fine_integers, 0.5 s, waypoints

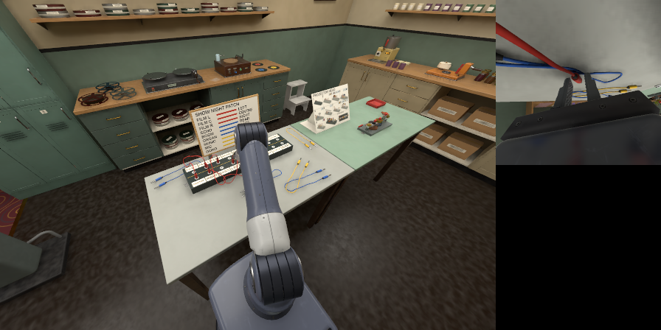R 488 -306 23, -37 -49 -79, 80 -59 0, 26. Base. Head -31 45. Camera 11 110 762, 60 -37 -71, -52 -85 0
48819,-30559,2254,24295,12274,-8399,2550,0,0,0,-5486,7874

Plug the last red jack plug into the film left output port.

48799,-30570,2207,24302,12270,-8399,0,17,-1,-3,-5477,7876
